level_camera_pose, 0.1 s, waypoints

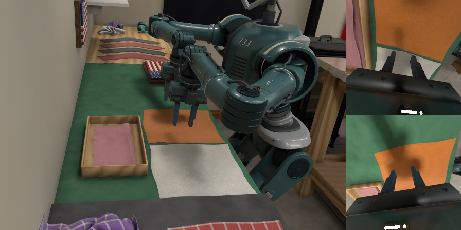R 35 458 1113, -9 100 -1, 98 9 17, 40. L 66 460 927, -9 100 -2, 98 9 17, 40. Base. Camera 535, 3 43 90, 100 -8 0
R509615528491600499598509517040 L516615482491600498598509517040 B500500500

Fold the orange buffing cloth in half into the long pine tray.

R514618533499600501599501517040 L519619486498600500599502517040
